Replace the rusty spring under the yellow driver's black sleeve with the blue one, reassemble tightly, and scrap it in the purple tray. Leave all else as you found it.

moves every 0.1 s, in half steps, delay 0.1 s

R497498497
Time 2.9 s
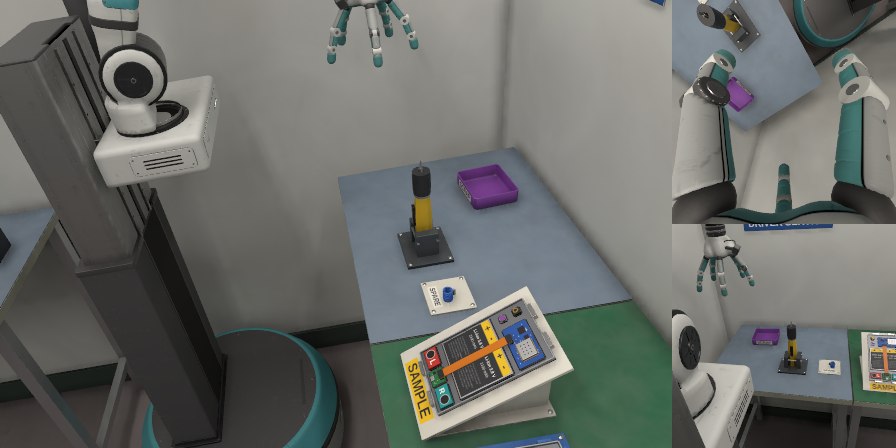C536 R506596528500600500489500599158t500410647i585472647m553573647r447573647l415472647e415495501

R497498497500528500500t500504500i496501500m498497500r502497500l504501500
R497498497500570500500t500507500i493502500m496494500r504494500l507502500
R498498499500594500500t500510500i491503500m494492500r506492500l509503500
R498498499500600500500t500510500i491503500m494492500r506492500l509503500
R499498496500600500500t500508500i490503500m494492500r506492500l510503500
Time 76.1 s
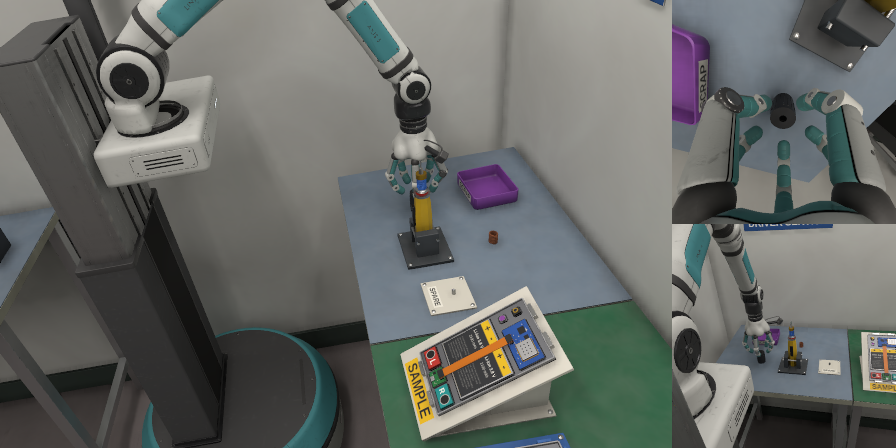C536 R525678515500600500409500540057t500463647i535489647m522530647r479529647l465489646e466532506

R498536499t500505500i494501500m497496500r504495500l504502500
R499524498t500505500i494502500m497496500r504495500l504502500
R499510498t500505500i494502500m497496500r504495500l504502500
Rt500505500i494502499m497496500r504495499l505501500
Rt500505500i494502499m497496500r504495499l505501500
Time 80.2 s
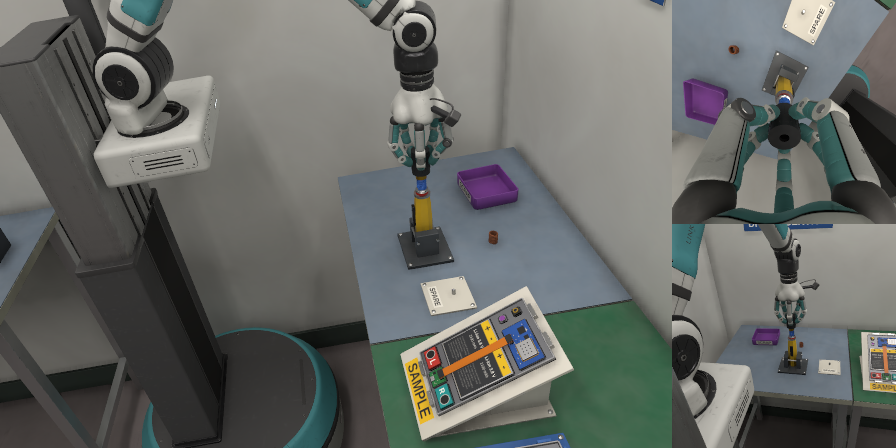C536 R524637477500600500409500540029t500478647i522493646m513519647r487519647l479493646e446510488

R498528501
R498524501
R498522499
R498520499
R498514499
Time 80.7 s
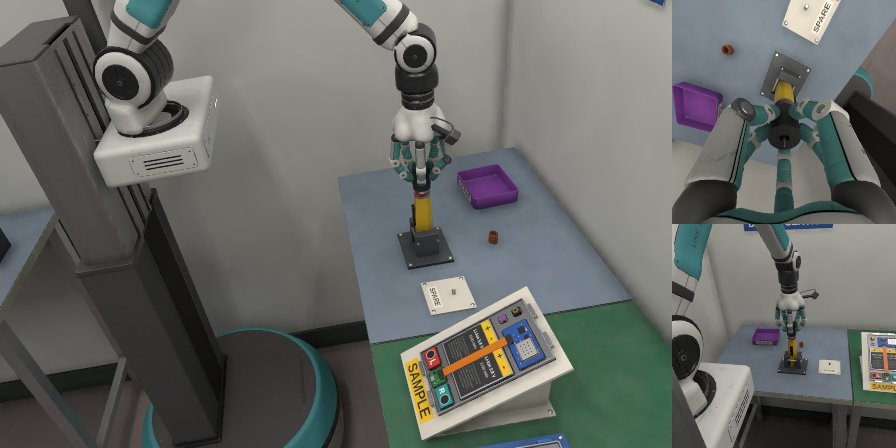C536 R524646477500600500409500540029t500478647i522493646m513519647r487519647l479493646e450513487

R498506499i479504490m488481488
R498504499
Rl519508488
hold
hold
R498504499500510500500
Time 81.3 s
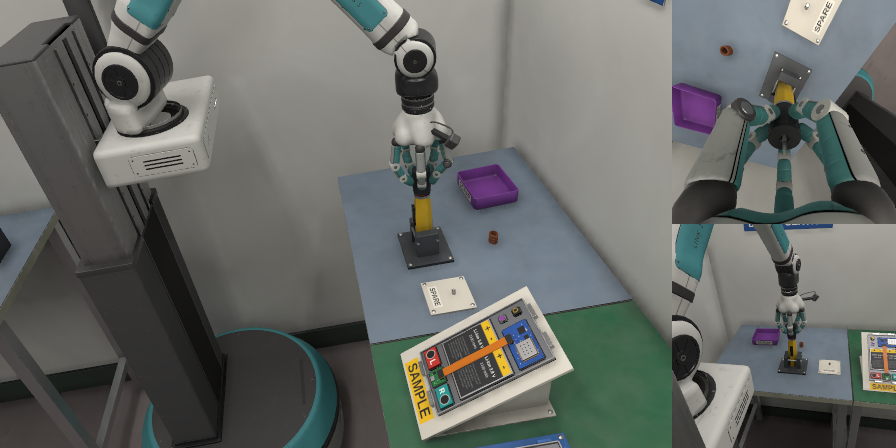C536 R524647477500600500409500540029t500478646i522493647m513519646r487519647l479493646e451514487

R498504499500528500500
R496504499500558500500
R496504499502586499500i479506489r511481489l519506489
R498504499502598499500
R498504499500602500500
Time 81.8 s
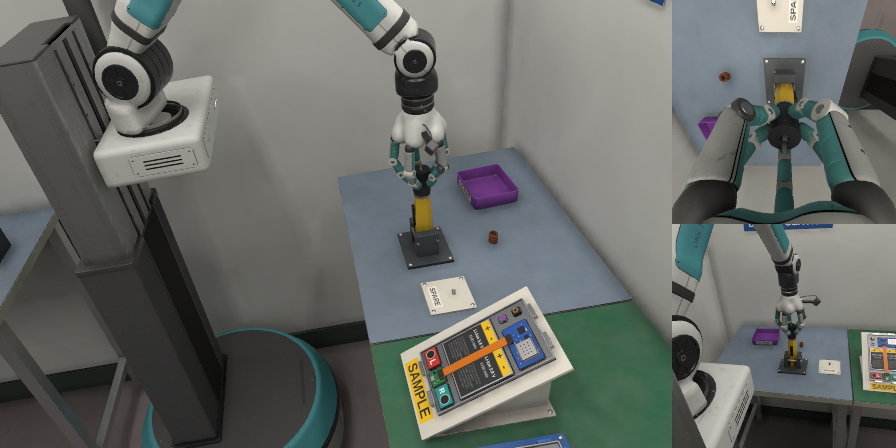C536 R524647477500600500440500580029t500478647i522492647m514518646r487519646l479493646e451514487

R498504499500602500500
R498504499502602499500
R498504499502602499500
R498504499500602500500
R498504499500602500500
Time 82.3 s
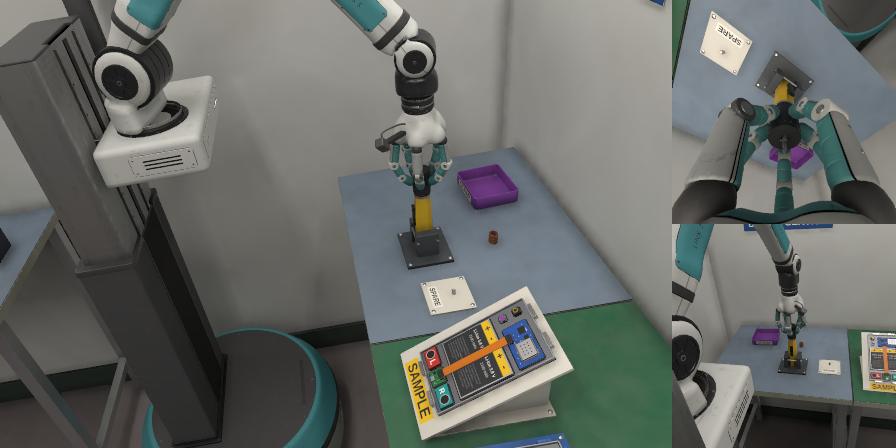C536 R524647477500600500531500595029t500478647i522493647m514518646r487519646l479493646e451514487

R498504499500602500500
R498504499500602500500
R498504499500602500500
R498504499499602498500
R498504499499602498500
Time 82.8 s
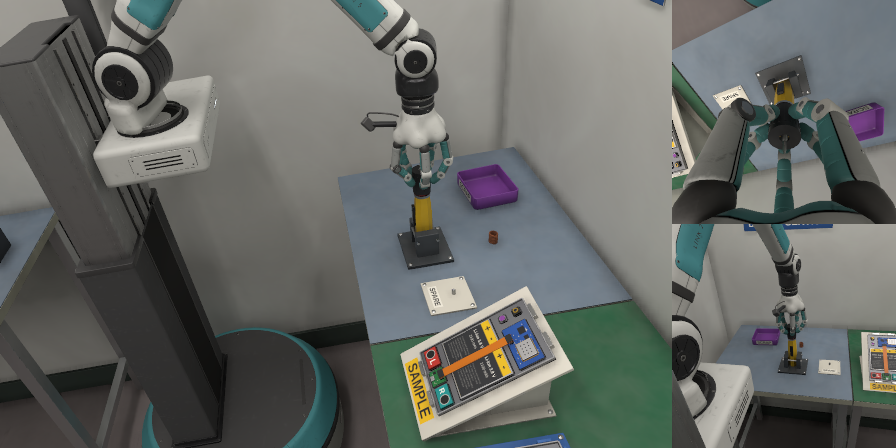C536 R524648477500600500596500529029t500478647i522493647m514518646r487519646l479493646e452514487

R498504499500602500500
R498504499500602500500
R498504499500602500500
R498504499500602500500
R499504498500604500500
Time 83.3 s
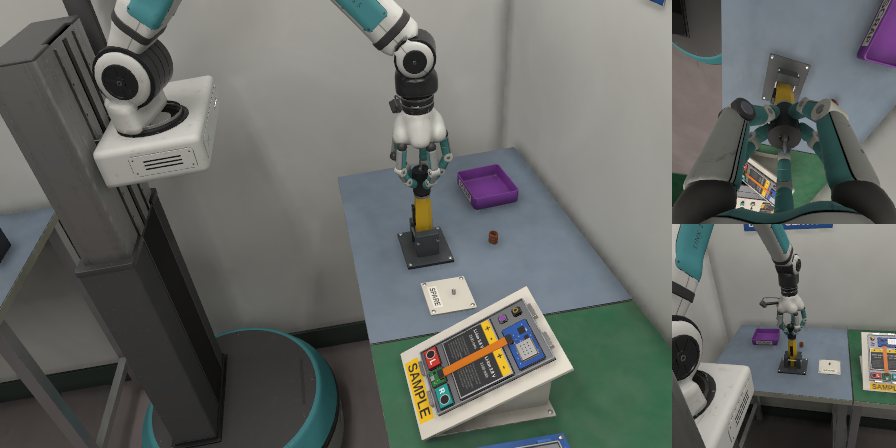C536 R524648478500600500578500438029t500478647i522493647m514518646r487519646l479493646e451514487

R499504498500604500500
R498504499500602500500
R498504499500602500500
R498504499500602500500t501516492m486482488r511482489l519506489
R498504499498602501500
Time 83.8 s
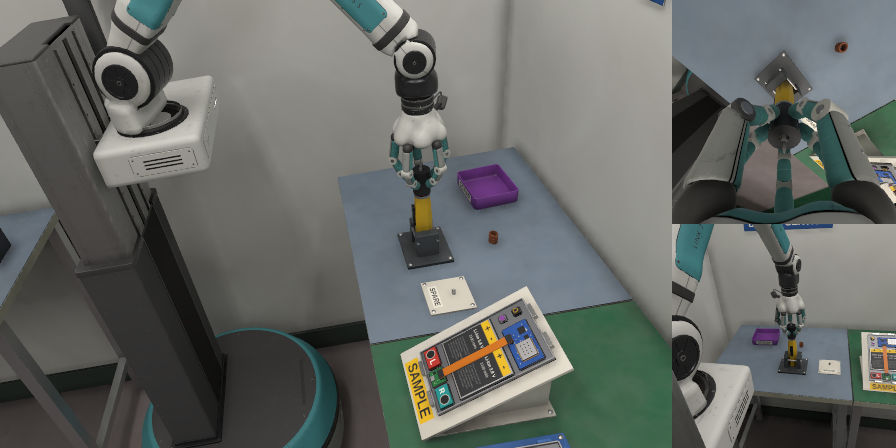C536 R524648478500600501493501400029t500478647i522493647m514518646r487519646l479493646e451514487

R498504499498602501500t501514493i482505491m488484490r509484491l517505491
R497504497500602500500t500506498i492502497m495493497r504493497l507503497
R497504497500602500500t500499500i500499500m501500500r501500500l500501500
R498504499500602500500i501500500r500501500l500500499
R498504499500602500500i501500500m501500500l500500499
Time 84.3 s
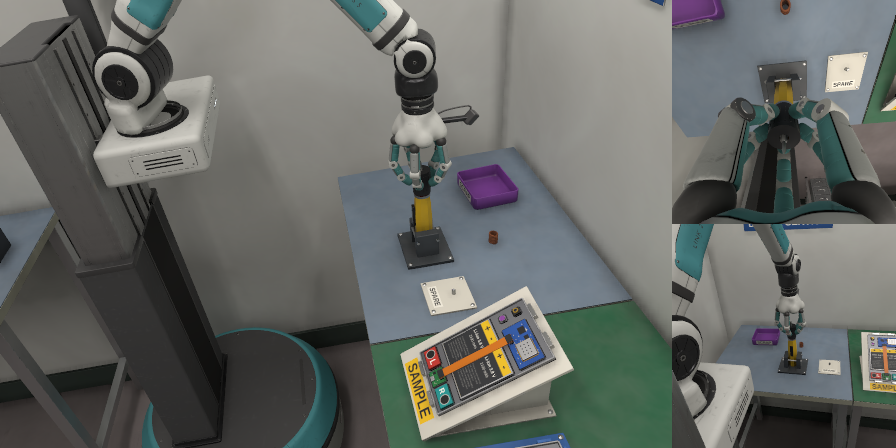C536 R524648478500600500414500449032t500476647i523492647m514519647r486520647l477493646e451514487

R498504499500574500500t500500499m500501500
R498500499500534500500t500498499i502499499m501502499r499501499l498499500
Rt500494499i505498499m503505499r496504499l494498500
Rt500493500i505498500m503505500r495505500l493497501
Rt500495500r497503500l496498500
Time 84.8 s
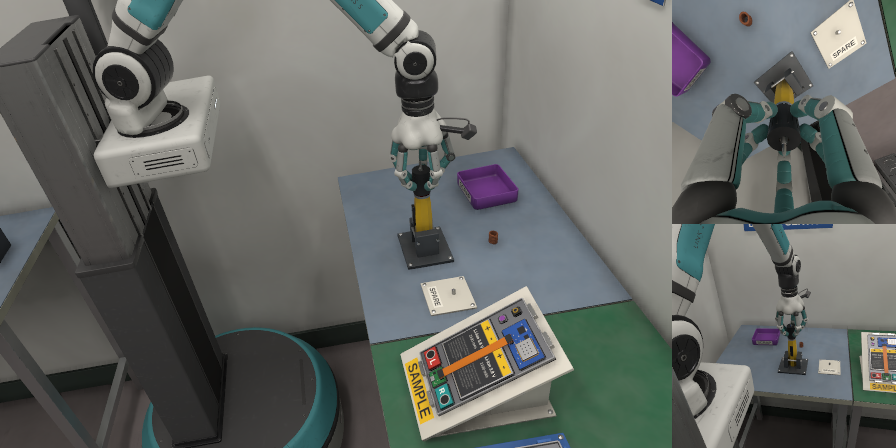C536 R524648477500600500400500490040t500472646i526491646m517522646r484523646l474492646e452514487

R498498499500472500500t500499500m501501500l499500500
R498500499500430500500i501500500
R498500499500404500500
R498498499500396500500
R498496499500396500500
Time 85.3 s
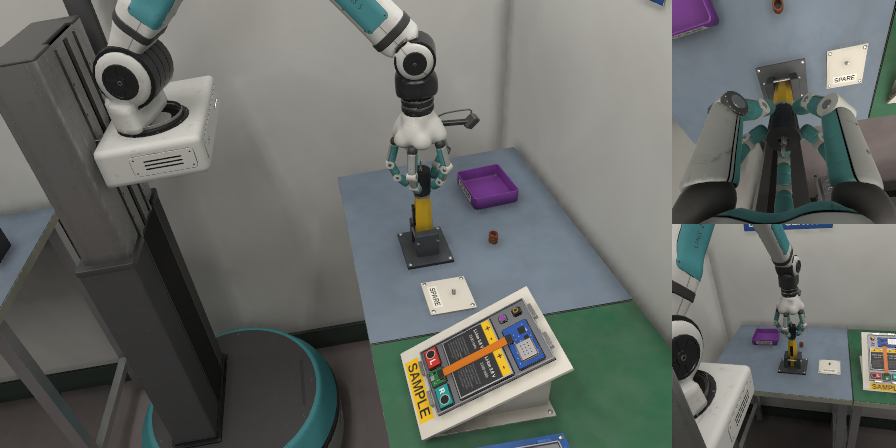C536 R524648477500600500420500439045t500469646i529490647m518524646r482525646l471491646e452514487

R498498499500396500500
R498498501500396500500
R498498501500398500500
R498498499500398500500
R498498499501396502500
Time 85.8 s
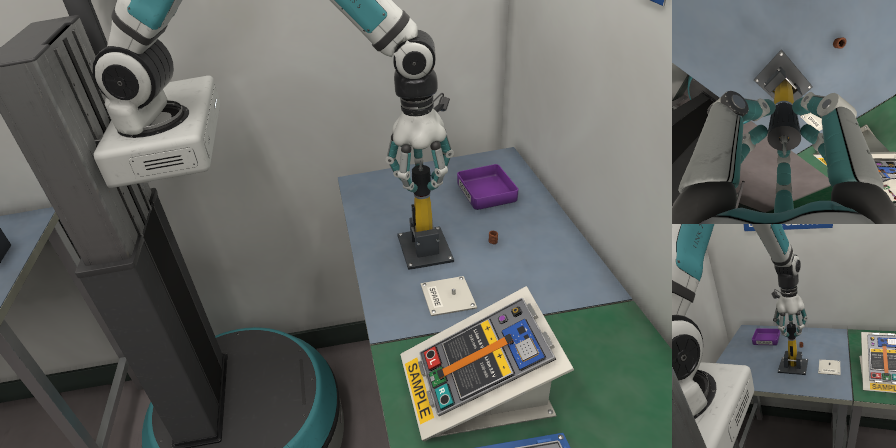C536 R524648478500600499507499400045t500469646i529490647m518524646r482525646l471491646e451514487

R499498498501396502500
R499500498500396500500
R498500499502396499500
R498498501500398500500
R498496499500398500500
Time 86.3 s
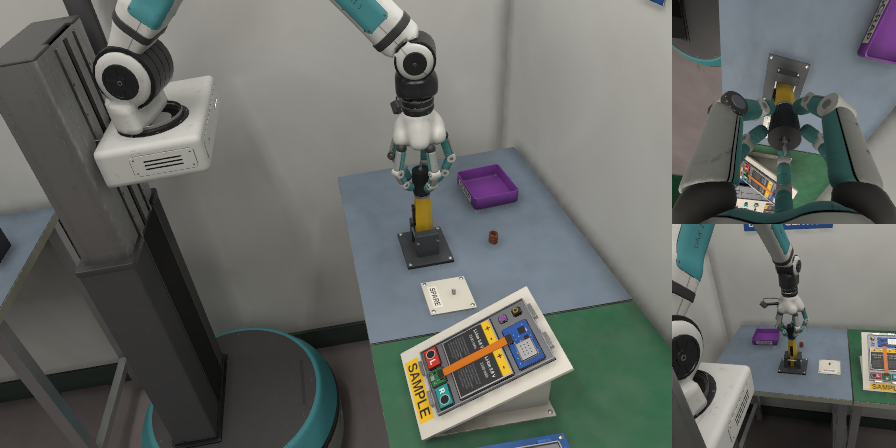C536 R524648477500600500588500452045t500469646i529490647m518524646r482525646l471491646e452514487

R498498499500396500500
R498498499500396500500
R498498501500396500500
R500498500500396500500
R499498498500396500500
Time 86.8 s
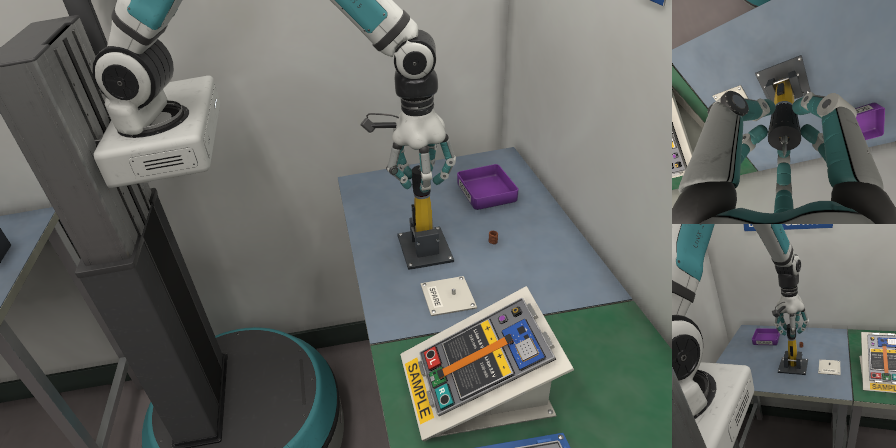C536 R524648477500600500588500547045t500469646i529490647m518524646r482525646l471491646e451514487

R498498499500398500500
R498498499500398500500
R498498501500396500500
R498498501500396500500
R498498499500396500500
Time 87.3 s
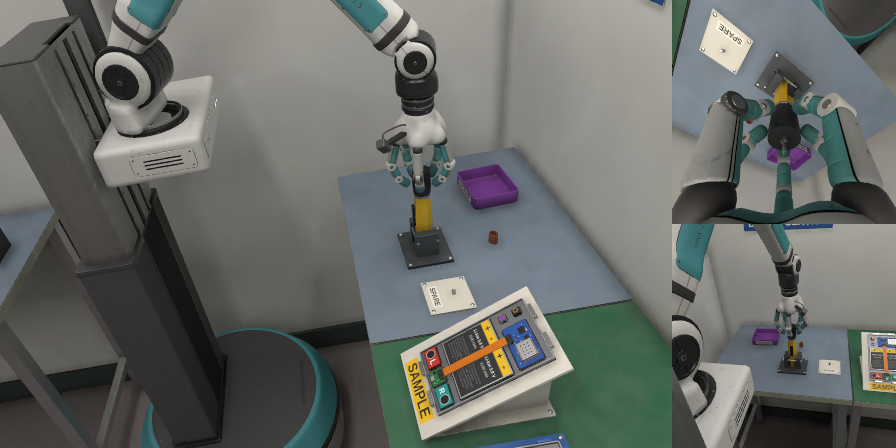C536 R524648478500600500509500600045t500469646i529490647m518524646r482525646l471491646e451514487

R498498499500396500500t500502500i497501500m498498500r502498500l502500500
R498498499500398500500t500504500i495502500m497497500r503497500l503501500
R498498499500416500500m497497500r503496500l503501500
R498498499500458500500t500504500i496502500m497496500r503496500l504501500
R498498499502508499500t500504500i497501500r502497500
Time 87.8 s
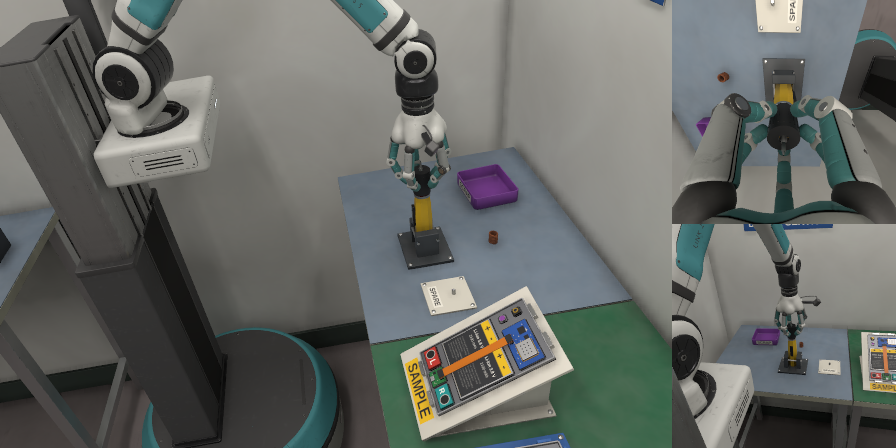C536 R524648477500600500430500571038t500473646i525492647m516522646r484522646l474492646e451514487

R498498501502560499500t500499500i499500500m500499500r500499500l500500501
R499500498500592500500t500504498i493502497m496495497r504494497l506502498
R499500498500602500500t500509495i485505492m491489492r509487492l513504493
R498498501500604500500t500514493i480507488m487484489r512483489l519506489
R499498498500604500500i481507489
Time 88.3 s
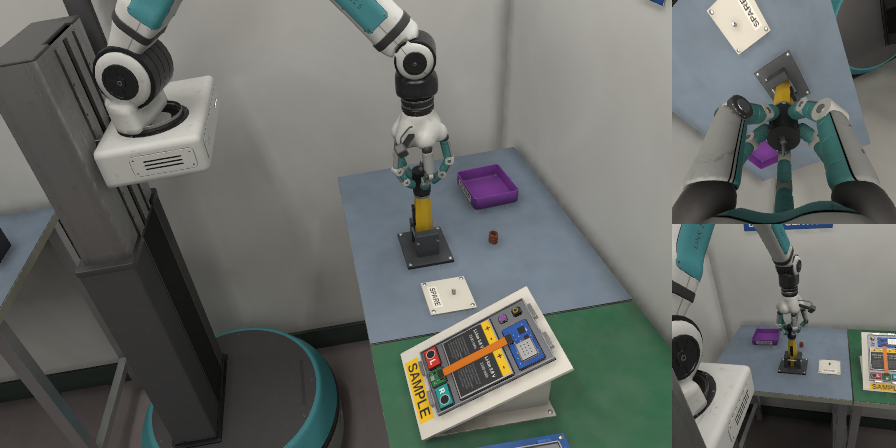C536 R524648477500600500491500600030t500477645i521492646m514518645r487519646l477493645e452514487

R499496498500602500500t500511495m489485491
R499496498500602500500l517505491
R499496498500602500500
R499496498500604500500m488485490r510484490
R498496499498604501500
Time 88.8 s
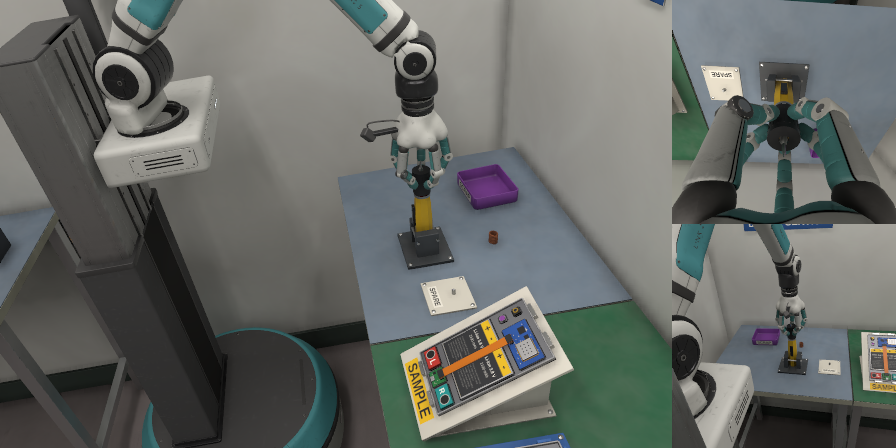C536 R524648478500600500578500563030t500477645i521492645m514518645r487519645l477493645e452514487

R498496499498602501500
R499496498500602500500
R497496497500604500500i482509489
R497496497499604498500
R497496497499602498500
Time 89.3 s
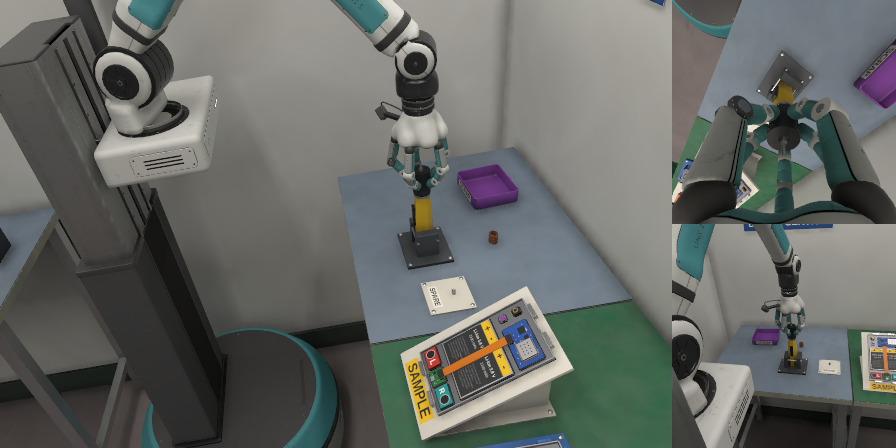C536 R524648478500600500595500470030t500477645i521492645m514518645r487519645l477493645e452514487

R497496497500602500500
R497496497500604500500
R498496499500604500500
R498496499500602500500
R497496497500602500500
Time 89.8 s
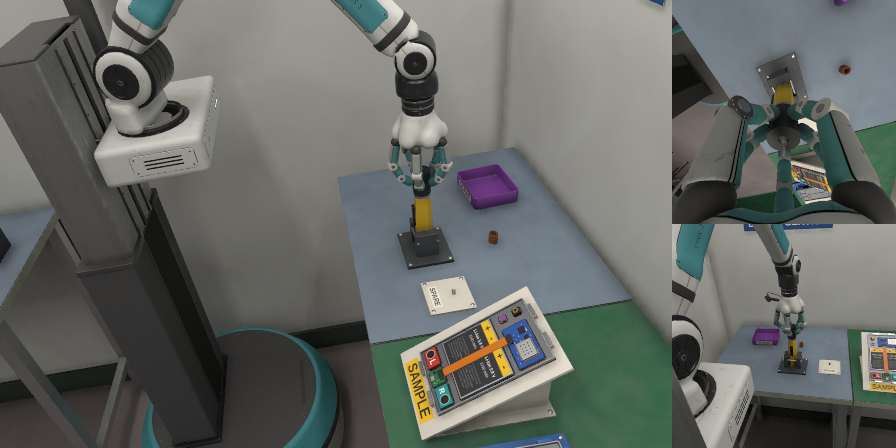C536 R524648478500600500527500404030t500477645i521492645m514518645r487519645l477493645e452514487

R498496499500604500500
R498496499500604500500
R496496499500604500500
R496496499500602500500
R498496499500602500500t500508496i487507493m492490493r507488493l512504494
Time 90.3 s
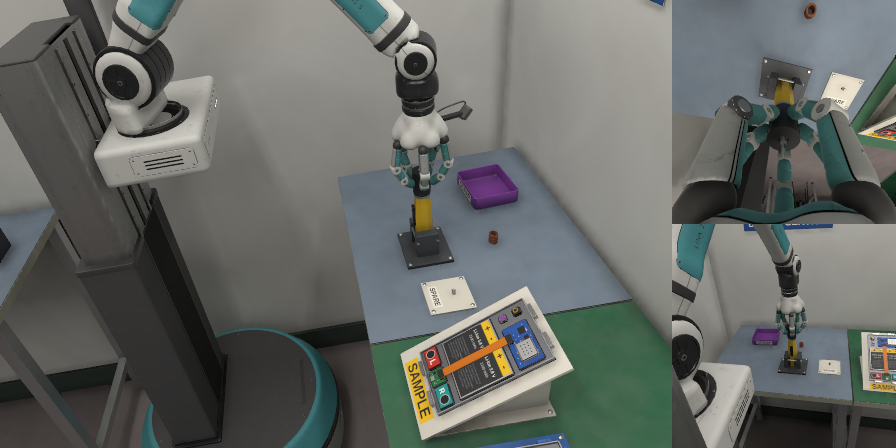C536 R524648477500600500435500424029t500477645i521492645m514518645r487519645l477493645e452514487

R498496499500604500500t500502499i496502498m498497498r502496498l504501498
R498496499500596500500t500499500i501500500m501500500r500501500l499500500
R498496499500560500500
Rt500499500m500501500r500501500
R498498501i501500500m500501500r499500500l500500499
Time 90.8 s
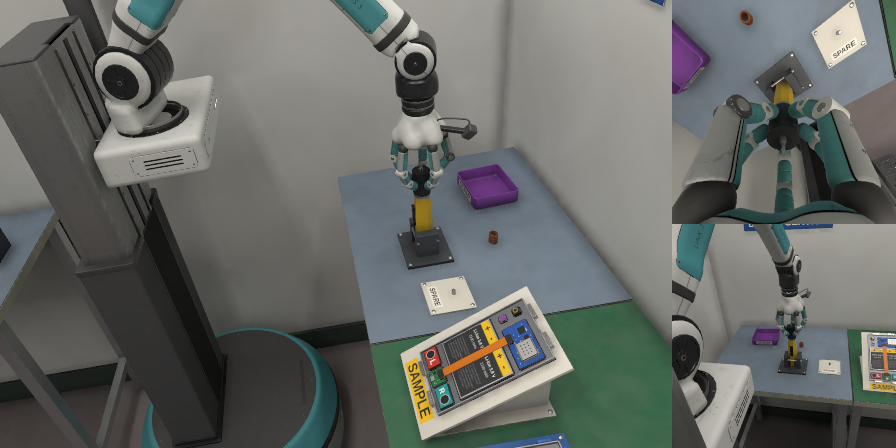C536 R524648477500600500401500490033t500475645i523491646m515519646r486521646l475492646e452514487

Rt500497500i503500500m501503500r498502500l498499500
hold
Rt500499500m501501500l498499500
R498498499500476500500t500499500i503499500m501502500r498502500
R498498499500434500500t500498501m501502501l498499501
R498498499499406498500i503500501m501503501
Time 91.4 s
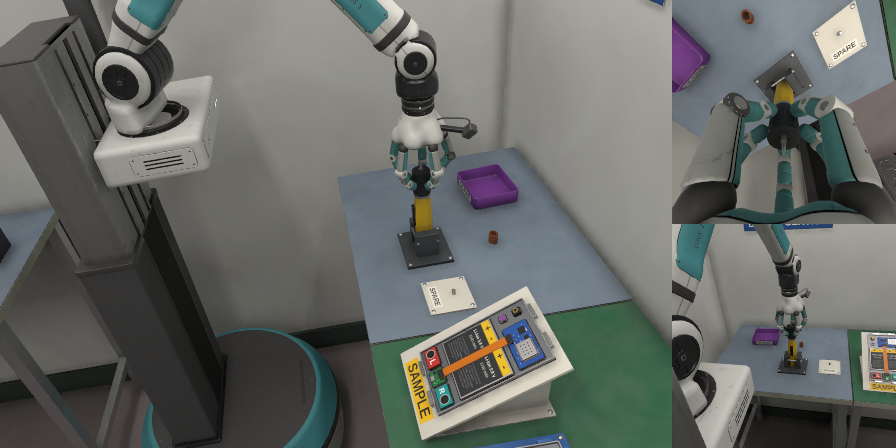C536 R524648477500600500402500482039t500473645i526491646m516522646r484523646l473491645e452514487

R498500499500398500500t500498501m501502501r499501501
R498498499500398500500
R500498500500396500500t500499500l499500500
R498498499500396500500
R498500499500398500500
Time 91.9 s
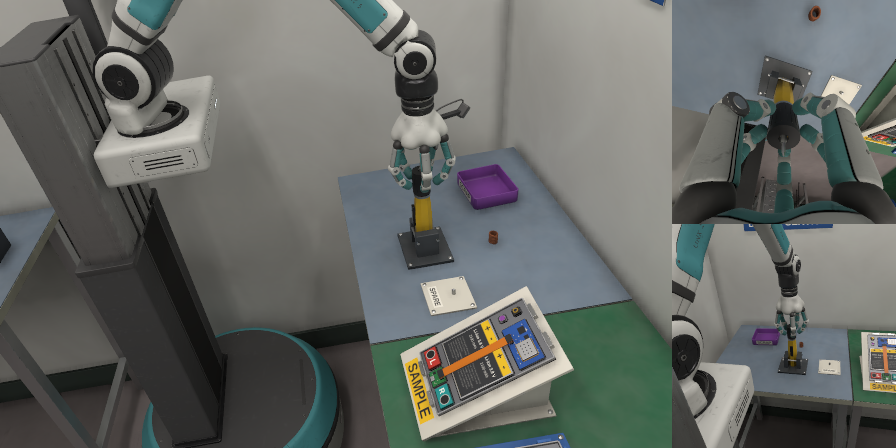C536 R524648477500600499457500410044t500470647i529491647m517524647r483525647l472491646e452514487

R498498499502398499500
R498498499500396500500
R498498499500396500500
R498498501500396500500
R498498499500396500500
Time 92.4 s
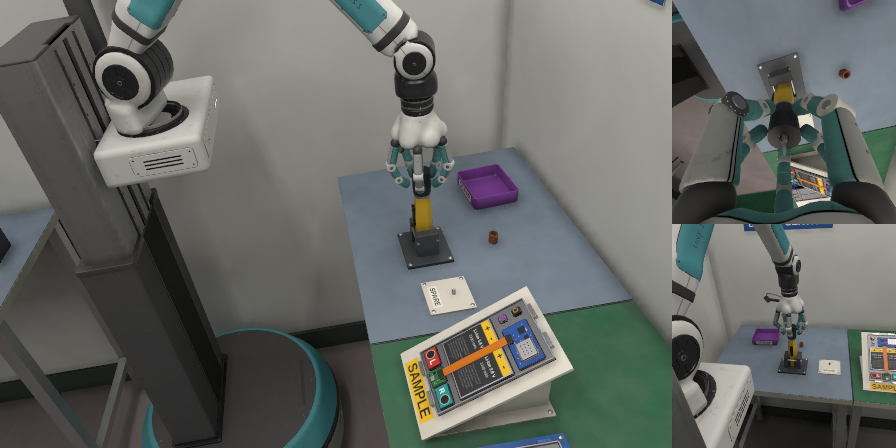C536 R524648477500600500552500415044t500470646i529491647m517524647r483525647l471491646e451514487

R498498499500398500500
R499498498500398500500
R500498500500396500500
R498500501500396500500
R498500499500396500500
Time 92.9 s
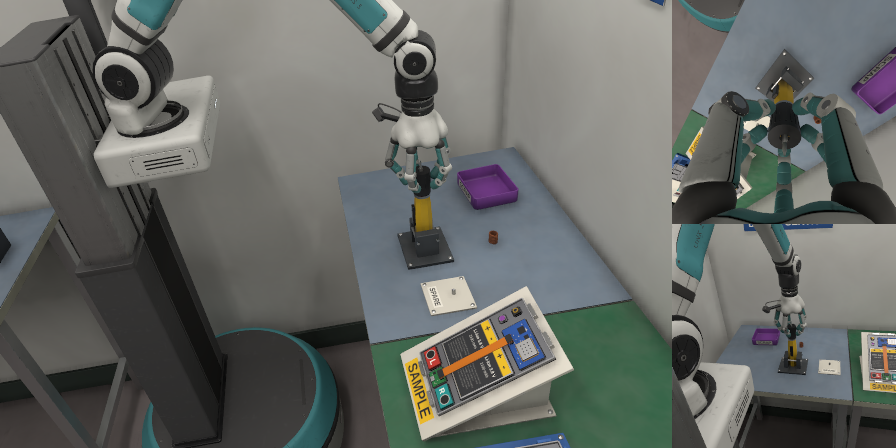C536 R524648477500600500600500497044t500470646i529491647m517524647r483525647l471491646e451514487

R498498499500396500500
R498498499500398500500
R498498501500398500500
R498498501500396500500
R498498499500396500500
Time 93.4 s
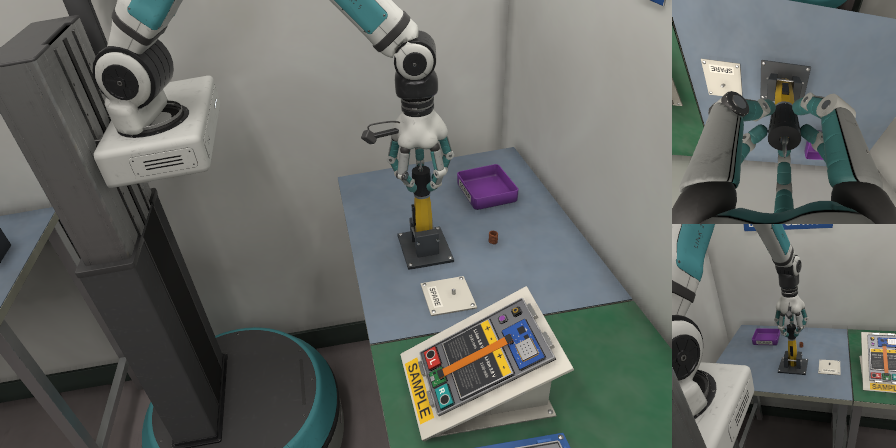C536 R524648477500600500558500582044t500470646i529491647m517524647r483525647l471491646e452514487

R498498499500396500500
R499498498499398498500
R499498498499398498500
R498498499500396500500
R498498501500396500500t500502500i497501500m498498500r501497500l502501500
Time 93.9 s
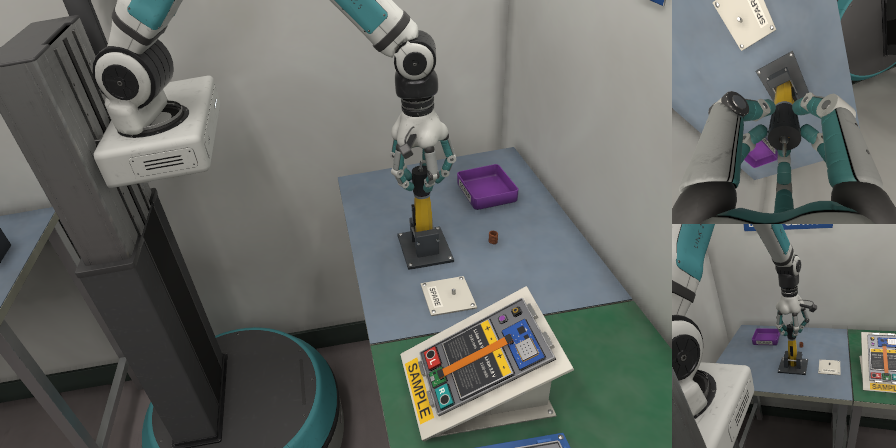C536 R524648477500600500463500593044t500470646i529491647m517524647r483525647l471491646e452514487

R498498501500396500500t500505500i495502500m497496500r503495500l504501500
R498498499500408500500i494502500m497496500l504501500
R498498499500450500500t500505500m498496500r503496500l505501500
R498498499500500500500t500502499i496501498m498497498r502497498l503501499
R498498499500550500500t500506497i490503495m494492495r506492495l509503496
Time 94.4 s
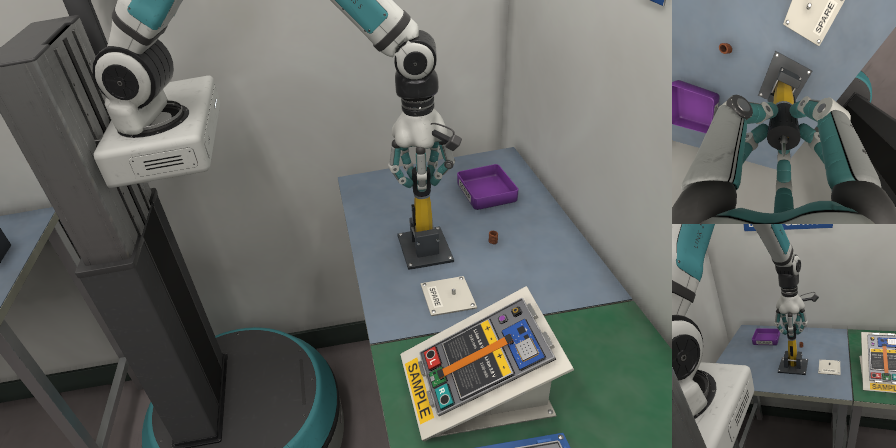C536 R524648477500600500407500537034t500475646i524493647m515520647r485520647l475492647e452514487

R498500499500586500500t500508496i487504493m492489494r508489493l512504494
R498498499499602498500t500509496i486505493m491489494r509487493l514504493
R498496499499604498500t500512494i482507490m489486491r511484490l518505491
R499498498500602500500
R499498498500602500500m490486491l517505491
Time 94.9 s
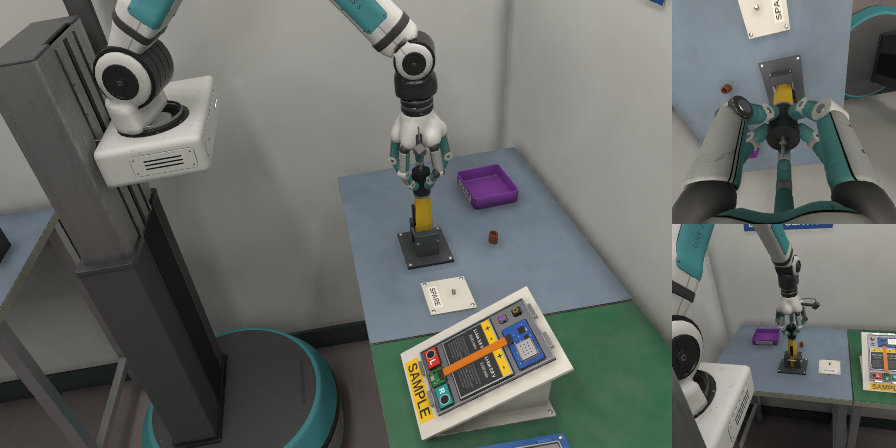C536 R524648477500600500457500590030t500477645i521492646m513518646r487519646l477492646e451514487

R499496498500604500500t500510495i483507491r510485491l516505492
R499496498500604500500i484507491m490487492r509485491
R499496498500602500500
R499496498500602500500
R499496498499604498500
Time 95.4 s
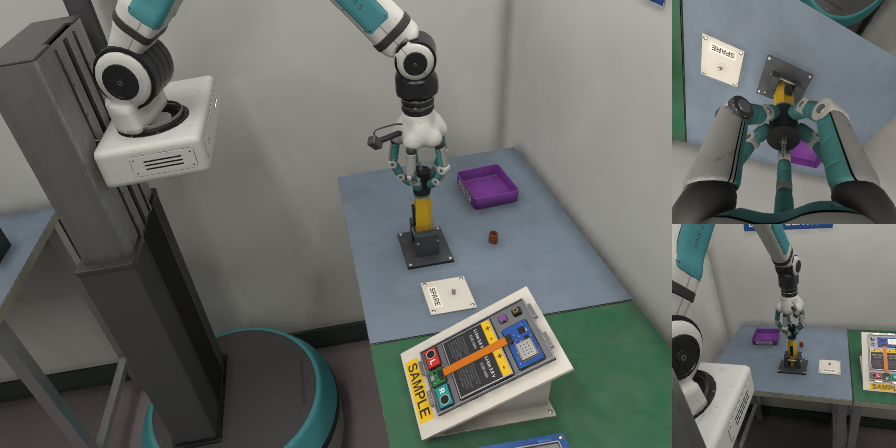C536 R524648478500600500551500586030t500477645i522493646m513518646r487519646l478493646e452514487

R498496499499604498500
R497496497500602500500
R499496496500602500500
R497496497500604500500
R497496497500604500500m491487492r508485491l515505492
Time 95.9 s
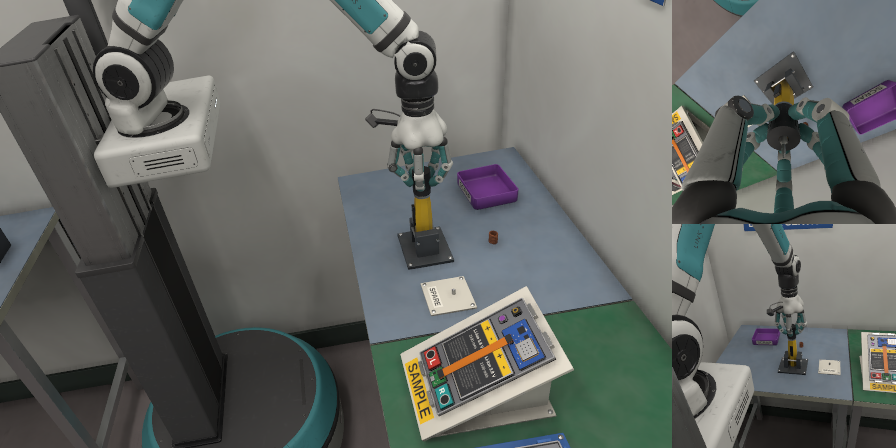C536 R524649478500600500600500505030t500477645i522493646m513518646r487519646l478492646e452514487

R497498497500602500500
R497496497500602500500r508485492
R497496497500604500500
R498498499500604500500
R498496499500602500500
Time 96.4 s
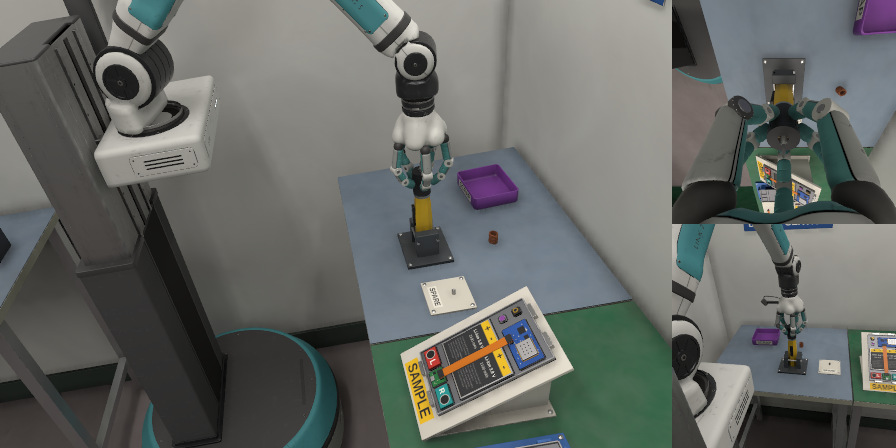C536 R524649478500600500559500419030t500477645i522493646m513518646r487519646l478492646e452514487

R498496499500602500500
R498498499500604500500
R496496499500604500500i485507492
R496496499500602500500
R498498499500602500500
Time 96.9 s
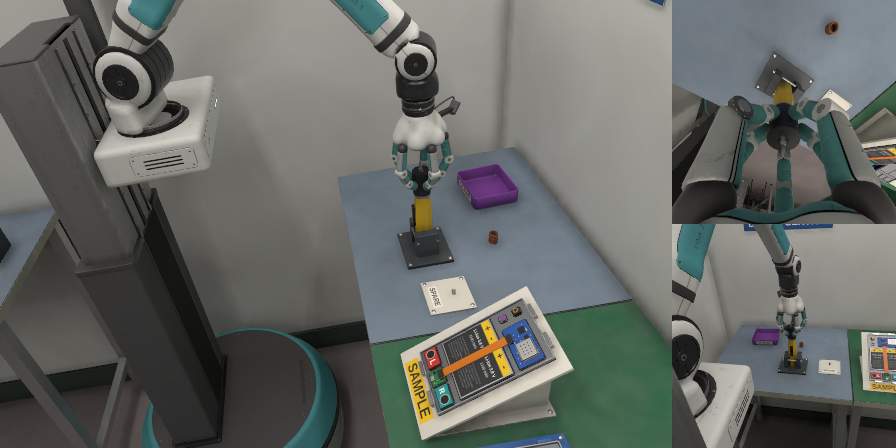C536 R524649477500600500465500406030t500477645i522493646m513518646r487519646l478492646e452514487

R498498499500602500500t500508496i487506493m492489493r507487493l513504493
R498496499500604500500t500503499i494503498m497495498r503495498l505502498
R498496499500602500500t500499500i501500500m501500500r500501500l500501500
R498498501499572498500m500501500l499500500
R498498501499530498500m500501500r500500499
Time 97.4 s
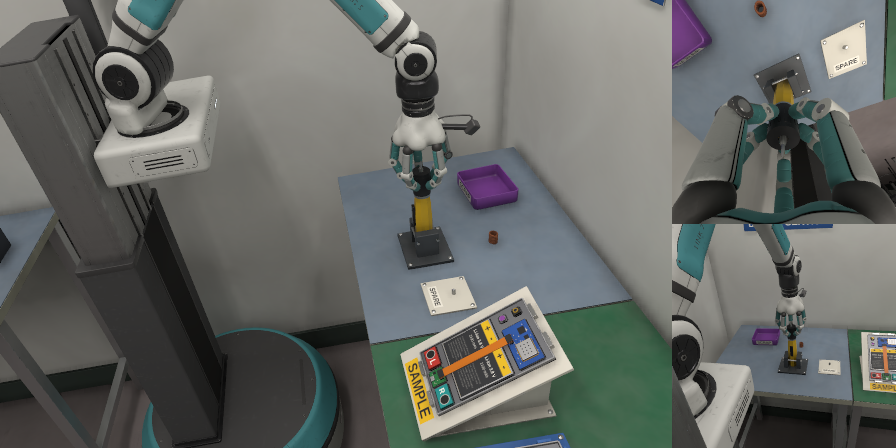C536 R524649477500600500403500477032t500476646i522492647m514519646r486520646l476492646e452514487

Rt500499500i501500500m500501500r499500500
Rt500498500i502500500m501502500r498501500l498499500
Rt500496500i503499500m502503500r497502500l497499500
Rt500498500
R498498499500480500500t500498500i503499500m502503500r498503500l498499500
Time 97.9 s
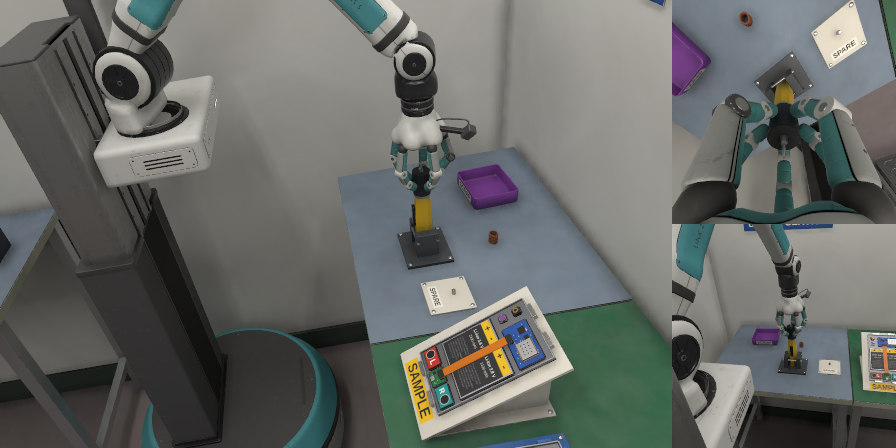C536 R524648477501600500401500490037t500473646i525492646m515521646r484521646l474492646e452514487

R498498499500438500500l498499500
R498498499500408500500t500498500i502499500
R498498499500400500500t500498501m501501500
R498498499500398500500
R498500499500398500500
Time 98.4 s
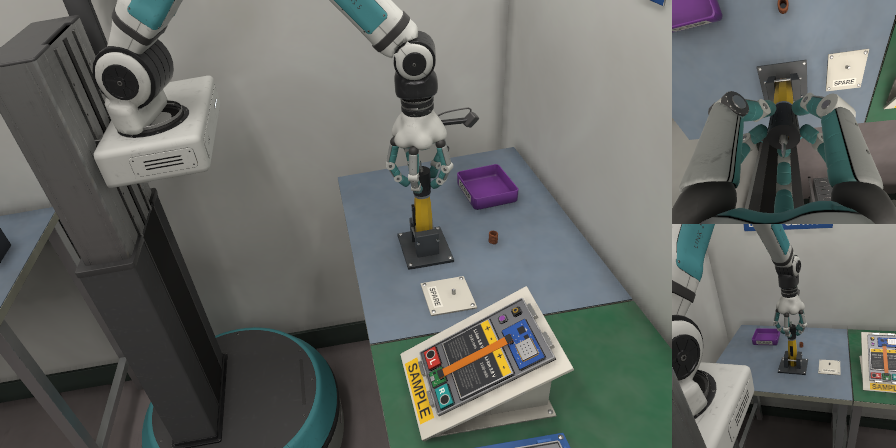C536 R524648477500600500424500435043t500470646i528491646m517524646r483524646l472491646e452514487

R498500499500398500500
R498498499500396500500
R500498500500396500500
R500498500500398500500
R498498499500398500500
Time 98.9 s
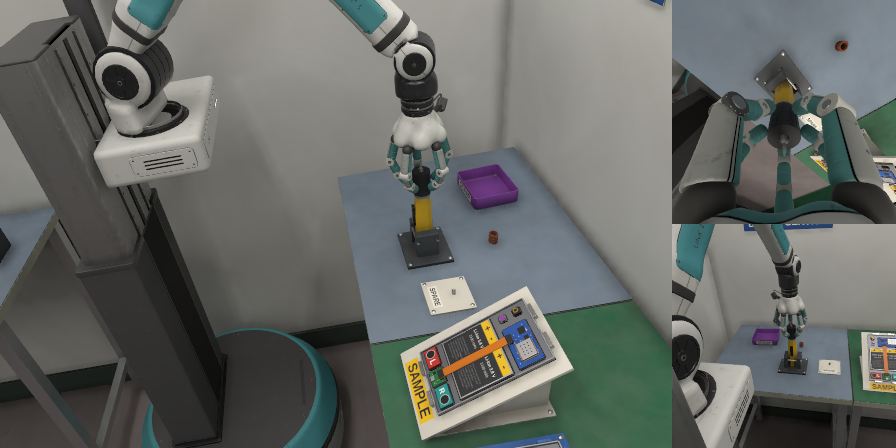C536 R524649477500600500512500401044t500469647i529490647m518524646r482524646l472490646e452514487

R498498499500398500500
R498498499500398500500
R498498499500398500500
R498498499500398500500
R498498501500398500500
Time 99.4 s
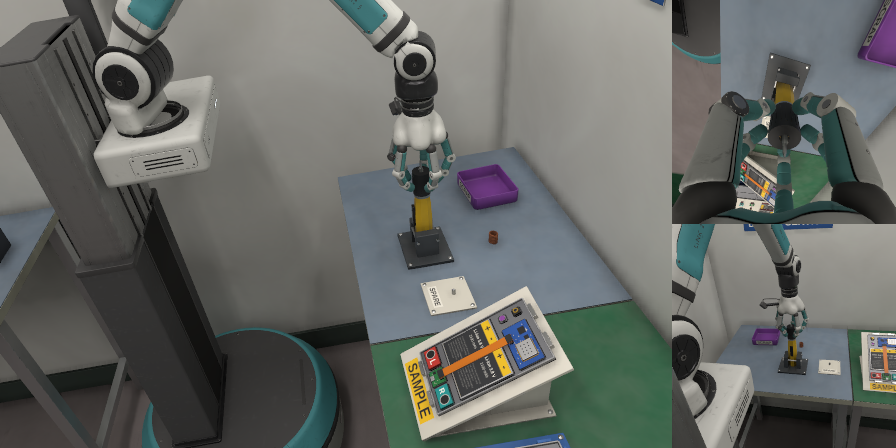C536 R524648477500600500589500455044t500469647i529490647m518524646r482524646l472490646e452514487

R498498501500398500500t500503500i497501500m498498500r501498500l502501500
R498498499500396500500t500505500i496502500m497497500r502496500l504501500
R499498498500418500500t500505500i496502500m497497500r503496500
Rt500505500i495502500m497496500r503496500l504501500
R498500499500496500500t500505500i495501500m498496500r503496500l504502500
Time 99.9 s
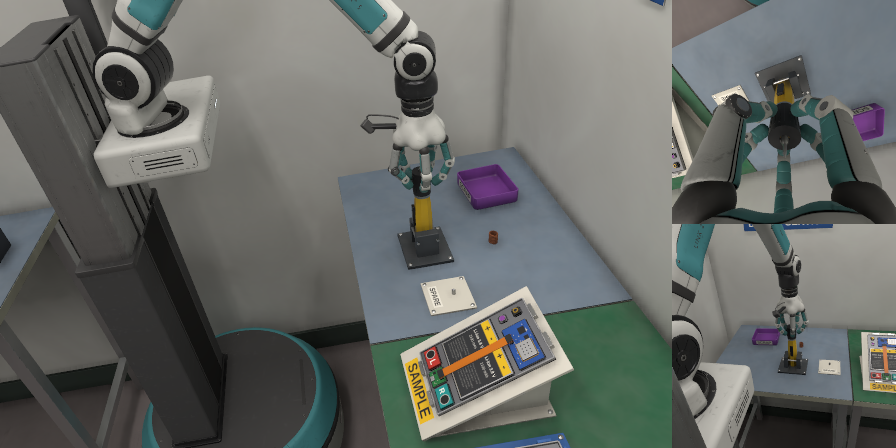C536 R524648477500600500590500543037t500474647i525492647m516522646r484521646l474491646e452514487

Rt500503500i495501500m498496500r503496500
Rt500500499i500500499m501500500r500501500l504502501
Rt500502499i497501499m499498499r501498499l501500500
Rt500513494i483505491m490486492r510486491l514504492
R498498501500520500500t500523488i469510481m481474481r519474481l528509481
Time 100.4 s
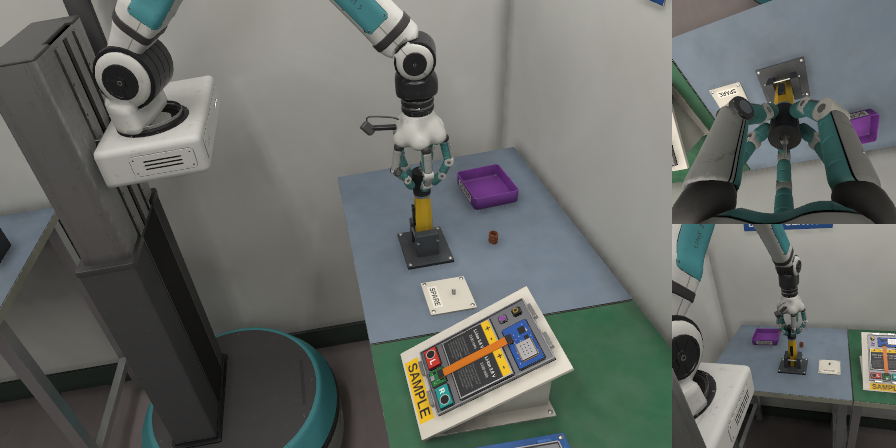C536 R524648477500600500589500545033t500476647i523493647m515520647r486520647l478493647e452514487

R498498501500558500500t500530480i460513468m476467469r524467469l537512470
R498498501500586500500i461512469m476468470r524468470l536512471
R498496499500596500500t500526483i464511473m478471474r523471474l532511475
R499496498500598500500t500528481i462511470m477468471r525469471l535512472
R499496498500598500500
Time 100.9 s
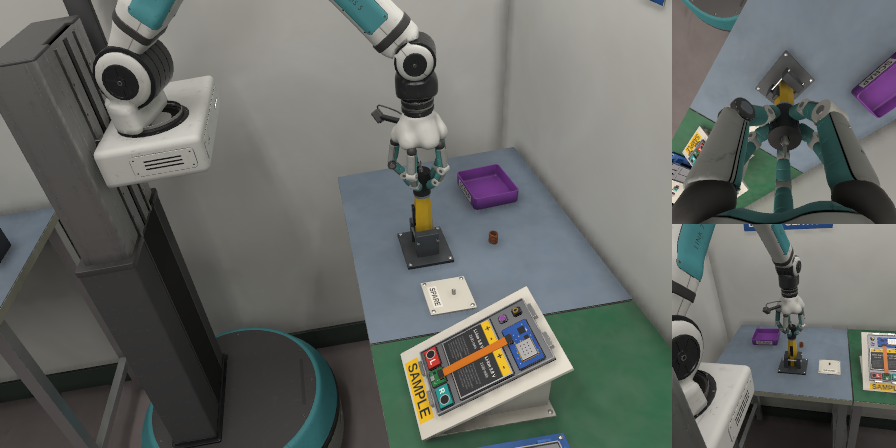C536 R524649477500600500598500480029t500478646i522494646m513519646r486518646l480493645e452514487

R499496498500596500500
R499496498500596500500
R499496498500598500500
R499496498500598500500
R499496498498590501500
